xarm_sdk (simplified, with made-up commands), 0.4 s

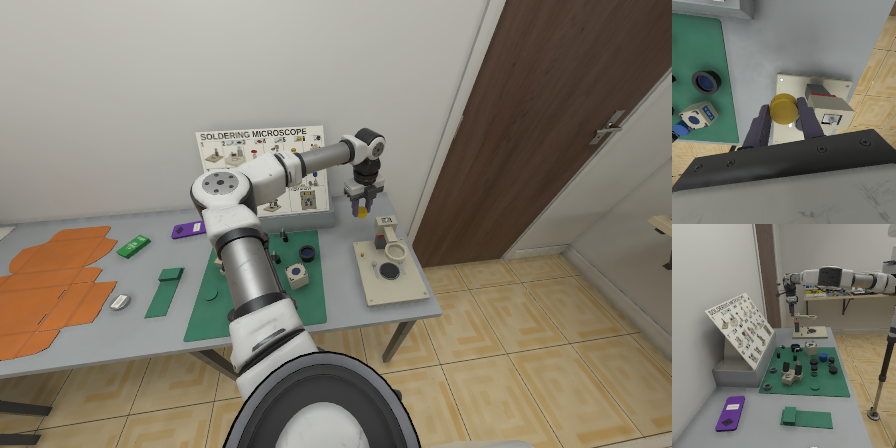R 771 -162 184, 0 0 -100, 33 -95 0, 36. Base. Camera 250 -10 671, 69 -9 -72, -13 -99 0
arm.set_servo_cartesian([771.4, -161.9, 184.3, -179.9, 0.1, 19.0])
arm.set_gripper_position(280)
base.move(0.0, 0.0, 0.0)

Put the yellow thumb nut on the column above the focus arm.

arm.set_servo_cartesian([761.0, -198.0, 202.4, -179.9, 0.1, 50.8])
arm.set_gripper_position(203)
base.move(0.0, 0.1, 0.0)
